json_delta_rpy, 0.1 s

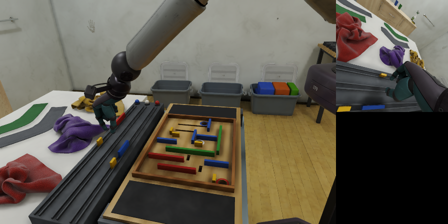R 701 -192 117, -2 1 -100, 73 -68 -2, 12, tips 15 28 124, 15 66 126, 6 43 74, -10 40 66, -22 39 60. Base. Camera 561 451 481, -7 -89 -45, -99 11 -6

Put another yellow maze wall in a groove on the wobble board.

{"arm": {"position": {"x": 7.4, "y": -2.2, "z": -6.9}, "rotation": {"roll": -0.1, "pitch": -0.2, "yaw": 4.9}}}
